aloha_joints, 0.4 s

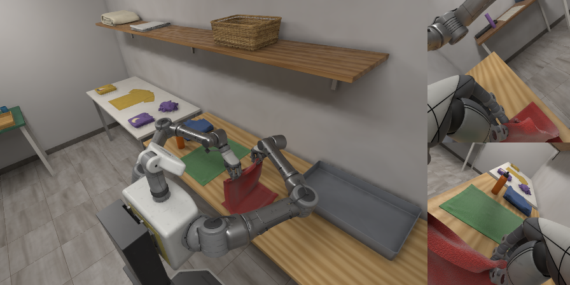R joints 76 40 -58 93 96 -62 -18, 675 10 209, 1 6 -100, 13 99 6, 1, tips 18 47 131, 26 63 135, 6 65 135, -12 59 131. L joints 78 59 -64 128 105 -53 -15, 487 36 222, -1 -6 -100, 13 99 -6, 0, tips 18 -47 132, 25 -63 135, 6 -62 135, -11 -58 132. Torso joints 692. Base. Camera -189 -608 1131, 54 61 -58, 70 -71 -9
[1.354, 1.032, -1.119, 2.242, 1.826, -0.923, -0.268, 0.00, 0.018, -0.047, 0.132, 0.025, -0.063, 0.135, 0.006, -0.062, 0.135, -0.011, -0.058, 0.132, 1.330, 0.692, -1.016, 1.616, 1.683, -1.084, -0.319, 0.01, 0.018, 0.047, 0.131, 0.026, 0.063, 0.135, 0.006, 0.065, 0.135, -0.012, 0.059, 0.131, 0.692, 0.000, 0.000, 0.000]

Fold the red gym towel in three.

[1.449, 0.955, -1.095, 2.204, 1.855, -0.935, -0.179, 0.00, 0.020, -0.071, 0.120, 0.022, -0.045, 0.127, 0.006, -0.054, 0.131, -0.011, -0.058, 0.132, 1.344, 0.787, -0.944, 1.650, 1.770, -1.150, -0.350, 0.00, 0.020, 0.069, 0.120, 0.023, 0.046, 0.128, 0.006, 0.056, 0.131, -0.012, 0.060, 0.131, 0.693, 0.000, 0.000, 0.000]
